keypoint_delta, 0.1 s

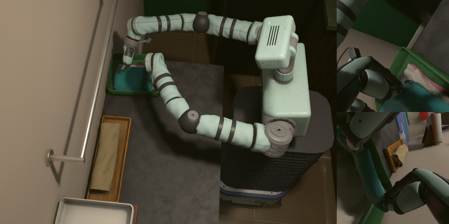R -183 1382 941, -44 90 -6, -6 -9 -99, 0, tips 12 27 105, 20 37 104, 5 39 106. L -71 1381 944, -31 95 0, -6 -2 -100, 0, tips 12 -31 104, 17 -42 105, 4 -41 104. Base. Camera 1471, 1 89 46, 100 -2 0

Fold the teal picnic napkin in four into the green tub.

R500509511500499496500499496t502519493i496492496m499493496 L501509510499500498499500498t502483493i499509496m500503498 B500500500
